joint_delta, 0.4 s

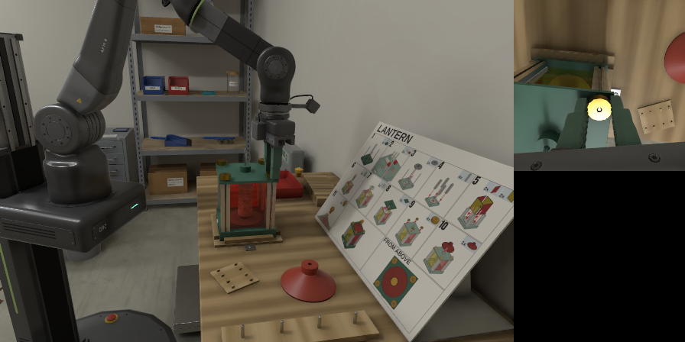R joints -10 35 85 0 59 -25, 560 22 169, 1 0 -100, 58 -82 0, 22. Torso joints 479. Base. Camera 688 -660 406, -22 92 -32, 97 24 3

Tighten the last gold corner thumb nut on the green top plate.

R500500499502504999478 B500500500
